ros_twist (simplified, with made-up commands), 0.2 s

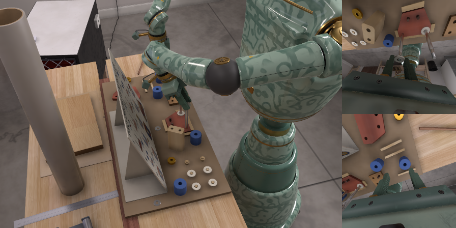R 367 -325 114, -1 0 -100, -26 -97 1, 52. L 362 -33 150, -39 23 -89, -50 -87 0, 26. Base. Camera 679 791 959, -21 -68 -70, -94 33 -3

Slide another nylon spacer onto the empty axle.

right_twist: {linear: {x: 0.000, y: 0.000, z: 0.000}, angular: {x: 0.00, y: 0.00, z: 0.00}}
right_gripper: {position: 0.052}
left_twist: {linear: {x: 0.001, y: 0.000, z: -0.068}, angular: {x: 0.00, y: 0.00, z: 0.00}}
left_gripper: {position: 0.000}
cmd_vel: {linear: {x: 0.000, y: 0.000}, angular: {z: 0.00}}
